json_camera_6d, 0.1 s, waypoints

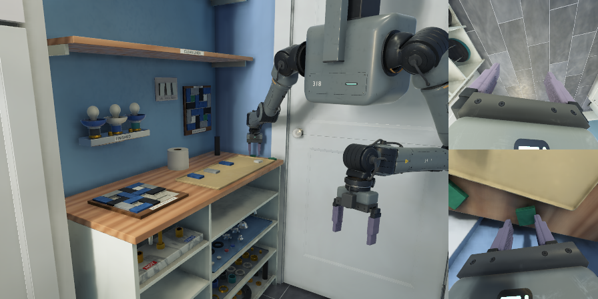R 186 19 2000, 2 94 35, -100 -1 9, 46. L 353 228 885, -4 99 12, 57 12 -81, 94. Base. Camera 465, 0 -98 -21
{"right": {"position": [0.186, 0.019, 2.000], "rotation": [-0.088, 0.349, -0.933, -0.996, -0.013, 0.089], "gripper": 0.046}, "left": {"position": [0.353, 0.228, 0.885], "rotation": [0.821, -0.036, 0.570, 0.570, 0.121, -0.813], "gripper": 0.094}, "base": [0.000, 0.000, 0.000]}

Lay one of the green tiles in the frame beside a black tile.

{"right": {"position": [0.182, 0.017, 1.997], "rotation": [-0.088, 0.349, -0.933, -0.996, -0.009, 0.090], "gripper": 0.046}, "left": {"position": [0.352, 0.229, 0.885], "rotation": [0.821, -0.036, 0.570, 0.570, 0.121, -0.813], "gripper": 0.094}, "base": [0.001, 0.000, 0.000]}
